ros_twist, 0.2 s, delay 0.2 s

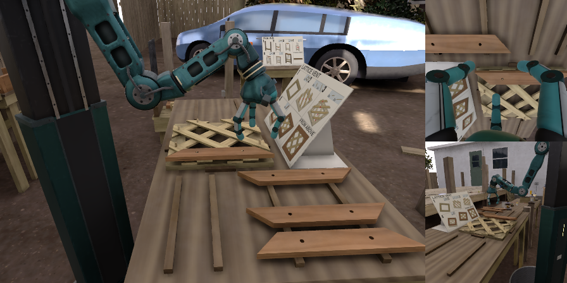R 412 270 1010, -1 2 -100, -99 -15 1, 88, tips 0 -52 152, 46 26 153, -45 26 153. Base. Camera 723 -365 1321, -53 72 -45, 81 59 -1

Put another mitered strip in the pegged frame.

twist: {linear: {x: 0.235, y: 0.063, z: 0.046}, angular: {x: -0.06, y: 0.00, z: 0.00}}
gripper: {position: 0.088}
thumb: {thumb_x: 0.000, thumb_y: 0.000, thumb_z: 0.000}
index: {index_x: 0.000, index_y: 0.000, index_z: 0.000}
middle: {middle_x: 0.000, middle_y: 0.000, middle_z: 0.000}
cmd_vel: {linear: {x: 0.000, y: 0.000}, angular: {z: 0.00}}
